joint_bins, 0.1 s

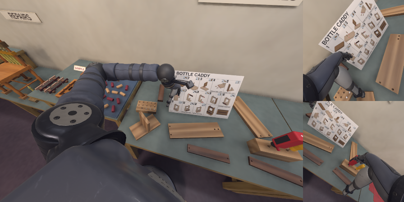R joints 33 77 -12 115 88 -77 1, 470 -360 317, 0 0 -100, 88 48 0, 96, tips 15 -12 123, 21 106 124, 4 106 125, -13 107 122, -28 104 102. L joints 66 57 -69 123 56 -82 69, 482 198 196, -16 -11 -98, -98 -6 16, 96, tips 15 18 120, 21 -111 121, 4 -112 122, -12 -112 119, -28 -109 99. Torso joints 742. Base. Head 40 51. Camera 109 49 648, 48 41 -77, 64 -77 0

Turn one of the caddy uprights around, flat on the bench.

128 128 128 128 128 128 128 255 128 128 128 128 128 128 128 128 128 128 128 128 128 128 128 124 113 124 124 116 117 149 255 128 128 128 128 128 128 128 128 128 128 128 128 128 128 128 128 128 128 128 128 128
